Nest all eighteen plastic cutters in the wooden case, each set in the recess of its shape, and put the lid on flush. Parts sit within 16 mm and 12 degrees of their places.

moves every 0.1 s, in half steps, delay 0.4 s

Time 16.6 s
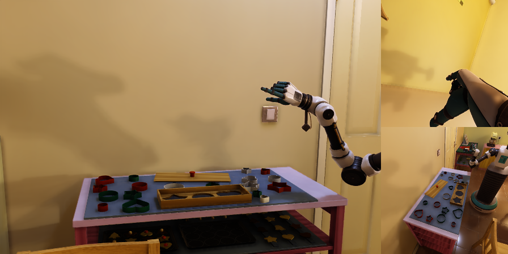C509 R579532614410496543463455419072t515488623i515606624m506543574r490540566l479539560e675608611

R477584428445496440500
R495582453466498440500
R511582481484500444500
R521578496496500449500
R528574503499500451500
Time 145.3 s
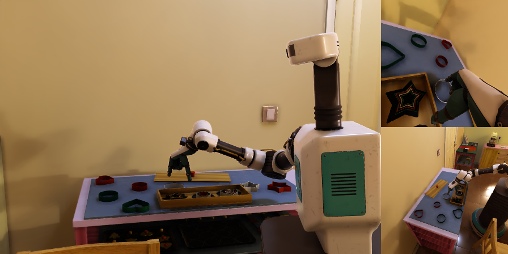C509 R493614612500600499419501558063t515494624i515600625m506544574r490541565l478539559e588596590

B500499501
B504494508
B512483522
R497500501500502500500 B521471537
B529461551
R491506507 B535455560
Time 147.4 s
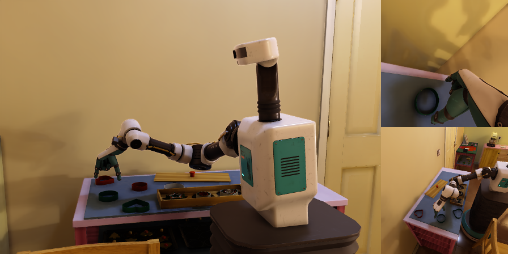C509 R420613606500600500404500528063t515494624i515600626m506544574r490540566l478539560e516596618

R497496521500508500500
R488498548500516500500
R482498578500526500500
R475498597502534501500
R473496609502540501500
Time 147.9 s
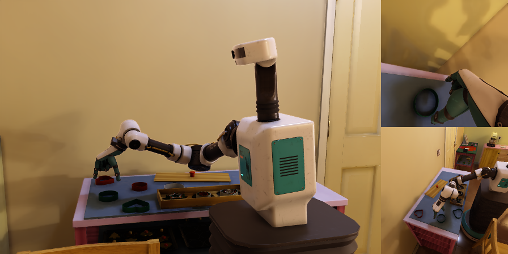C509 R419614606500600500404500528063t515494624i515600626m506544574r490540566l478539560e515596618

R472496614502542501500
R473496616502542501500
R472500614502540501500
R475508601502538501500
R479518590502534501500
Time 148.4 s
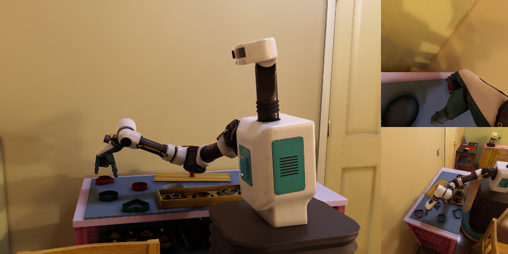C509 R413614626500600499413500549063t515494624i515600626m506544574r490540566l478539560e510598614

R486530564503526499500
R493540535503514499500
R500534512504506500500
R503516502
hold
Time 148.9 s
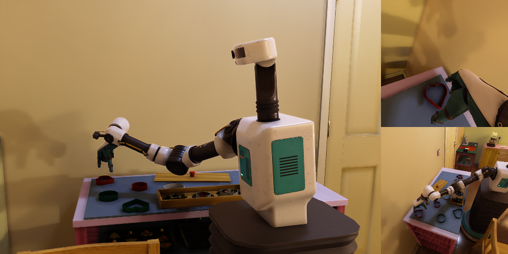C509 R407616650500600499432501573063t515494624i515600626m506544574r490540566l478539560e493594603

hold
hold
hold
hold
hold
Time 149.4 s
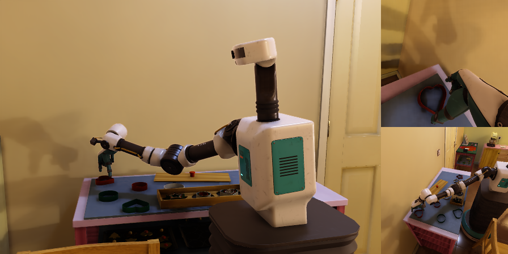C509 R405623657500600500439500579063t515494624i515600626m506544574r490540566l478539560e490593600

R506494497
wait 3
R503502499
R500510500497500501500
R500520500
R503524499
R504524498
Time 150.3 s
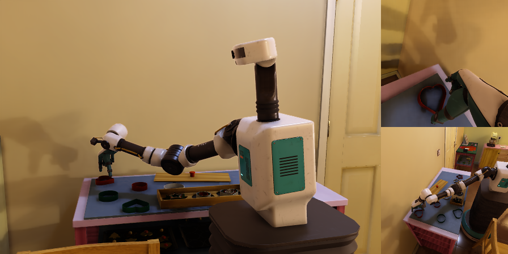C509 R405623657500600500439500579063t515494624i515600626m506544574r490540566l478539560e490594600

R505518496
R504506498
hold
hold
hold
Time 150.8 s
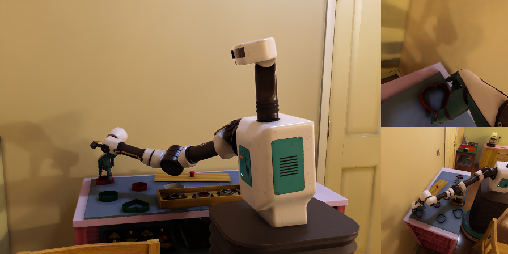C509 R405629658500600499439501579063t515494624i515600626m506544574r490540566l478539560e490594599

Rt500512500i500490500
hold
Ri500491499
Rt500499500i500501500
Rt500501501i500498501m500500497r500500497l501501498
Rt500502501
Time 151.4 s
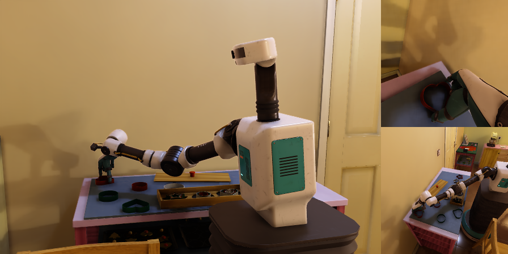C509 R405630658500600499439501579058t515497625i515597626m506544574r490540566l478539560e490595599

R505484496t500507500i500494500m500500497r500500497l501500497
R505462496m500500497r500500497l500500498
R503442495m500500497l500500498
R499430490m500500497r500501498l500501498
R491438469501502498500m500500497r500501498l500501498
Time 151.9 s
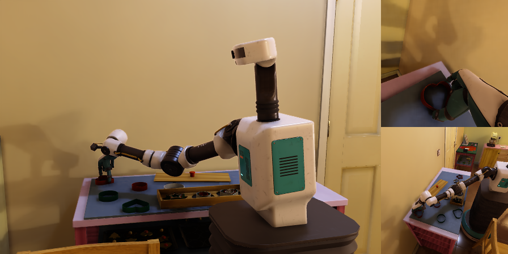C509 R405630658500600499439501579051t515502625i515592626m506544572r490540563l479540558e490595599

R474452438501504498500
R459472408500504500500
R453484395502504501500
R456494390502504501500
R464496388500504500500
